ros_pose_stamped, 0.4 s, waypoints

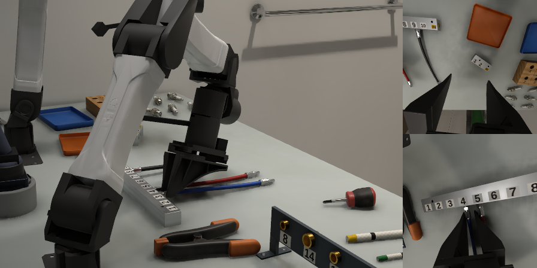R 272 -65 820, -30 -22 -93, -9 98 -20, 19. L 311 242 955, 0 2 -100, 4 100 2, 75. Camera -97 -1124 1278, 36 88 -30, 93 -37 2
right_pose: {position: {x: 0.2723, y: -0.0646, z: 0.8202}, orientation: {x: 0.031, y: -0.982, z: 0.105, w: 0.156}}
right_gripper: {position: 0.0192}
left_pose: {position: {x: 0.3114, y: 0.2418, z: 0.9554}, orientation: {x: -0.019, y: -1.000, z: -0.008, w: 0.001}}
left_gripper: {position: 0.0750}

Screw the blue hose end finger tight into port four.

right_pose: {position: {x: 0.2730, y: -0.0694, z: 0.8206}, orientation: {x: 0.087, y: -0.957, z: -0.209, w: 0.181}}
right_gripper: {position: 0.0191}
left_pose: {position: {x: 0.3114, y: 0.2417, z: 0.9553}, orientation: {x: -0.018, y: -1.000, z: -0.008, w: 0.001}}
